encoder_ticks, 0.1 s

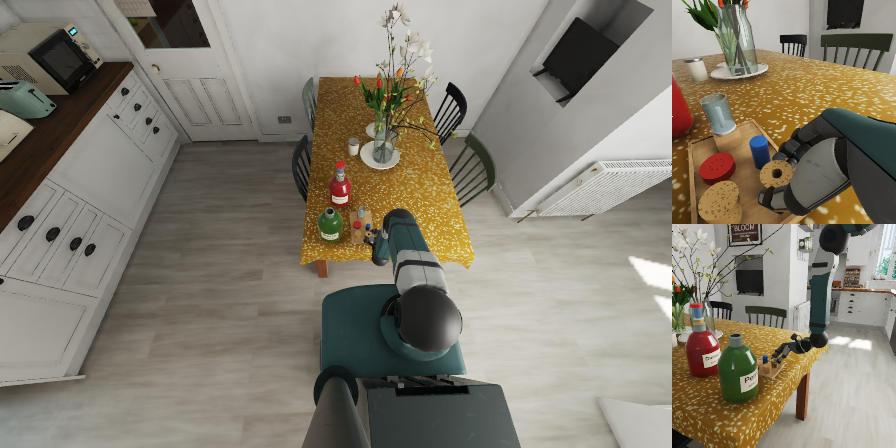R joints 7 112 70 -58 59, 575 -30 44, 55 45 -71, 64 -77 0, 29, tips 15 21 125, 21 65 126, 4 65 126. Torso joints 981. Camera 7 171 1150, 50 -1 -87, -3 -100 0
2132,3323,2847,1387,2717,29,15,21,125,21,65,126,4,65,126,981

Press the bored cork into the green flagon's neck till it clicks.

2133,3323,2847,1387,2717,14,16,30,123,21,60,124,4,65,125,981
